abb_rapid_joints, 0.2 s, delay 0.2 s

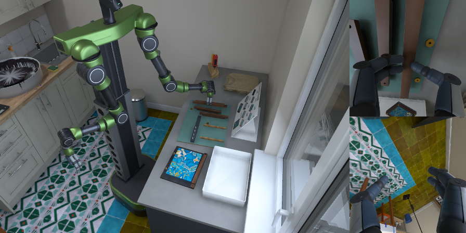R joints 100 -20 125 -20 -95 -100, 44 -494 197, 32 -13 -94, 95 0 32, 84, tips 0 -51 146, 12 50 147, -12 50 147. L joints 55 13 66 -39 -61 -108, 316 656 58, 0 0 -100, -39 92 0, 14, tips 0 15 129, 12 -16 131, -12 -16 131. Torso joints 799. Base. Camera 1147 -840 1443, -47 57 -67, 79 61 -3
T_ROB_R: MoveAbsJ [99.6,-19.7,125.0,-20.1,-95.1,-99.8], vmax, fine, tool0;
T_ROB_R: g_MoveTo 83.9;
T_ROB_R: Set_thumb [0.0,-50.9,145.7];
T_ROB_R: Set_index [11.5,50.2,147.0];
T_ROB_R: Set_middle [-11.5,50.1,147.0];
T_ROB_L: MoveAbsJ [54.6,13.3,65.6,-38.7,-61.1,-107.6], vmax, fine, tool0;
T_ROB_L: g_MoveTo 13.9;
T_ROB_L: Set_thumb [0.0,15.1,129.3];
T_ROB_L: Set_index [11.5,-15.9,130.8];
T_ROB_L: Set_middle [-11.5,-15.9,131.1];
Set_torso [799.0];
Set_base [0.0,0.0,0.0];

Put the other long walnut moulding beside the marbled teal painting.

T_ROB_R: g_MoveTo 84.2;
T_ROB_R: Set_thumb [0.0,-50.5,145.8];
T_ROB_R: Set_index [11.5,50.5,147.0];
T_ROB_R: Set_middle [-11.5,49.8,146.8];
T_ROB_L: MoveAbsJ [54.6,12.9,67.4,-38.2,-62.3,-108.8], vmax, fine, tool0;
T_ROB_L: g_MoveTo 0.0;
T_ROB_L: Set_thumb [0.0,8.0,125.7];
T_ROB_L: Set_index [11.5,-10.6,128.0];
T_ROB_L: Set_middle [-11.5,-10.6,128.1];
Set_base [0.0,0.1,0.0];
